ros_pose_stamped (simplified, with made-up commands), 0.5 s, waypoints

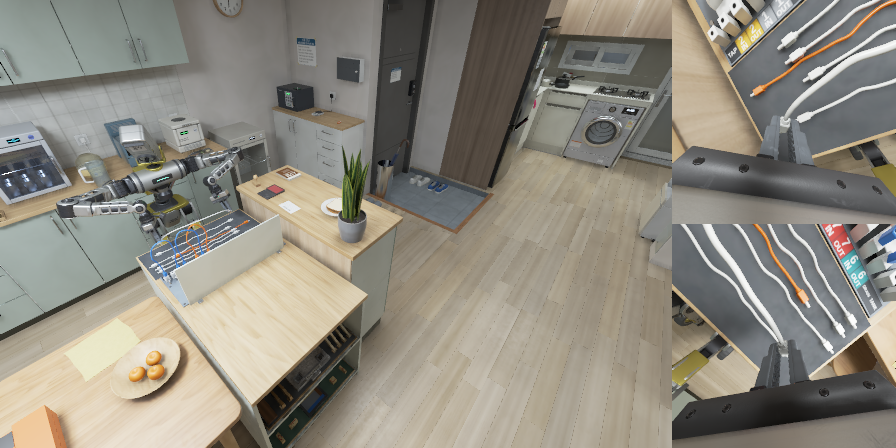R 385 -205 99, 22 4 -97, 88 -45 18, 13. L 406 220 98, 36 17 -92, -66 -65 -38, 13. Base. Camera 1972 -505 1151, -53 60 -60, 75 66 0
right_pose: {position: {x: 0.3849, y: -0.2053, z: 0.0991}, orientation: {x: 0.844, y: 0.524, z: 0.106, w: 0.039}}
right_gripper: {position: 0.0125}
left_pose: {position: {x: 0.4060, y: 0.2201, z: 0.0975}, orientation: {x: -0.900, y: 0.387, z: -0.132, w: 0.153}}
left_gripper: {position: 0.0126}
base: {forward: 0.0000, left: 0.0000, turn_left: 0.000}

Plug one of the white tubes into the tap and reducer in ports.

right_pose: {position: {x: 0.4617, y: -0.1377, z: 0.1128}, orientation: {x: 0.865, y: 0.409, z: 0.286, w: -0.058}}
right_gripper: {position: 0.0000}
left_pose: {position: {x: 0.4740, y: 0.2394, z: 0.1113}, orientation: {x: -0.931, y: 0.160, z: -0.315, w: 0.096}}
left_gripper: {position: 0.0000}
base: {forward: -0.0001, left: 0.0000, turn_left: 0.000}
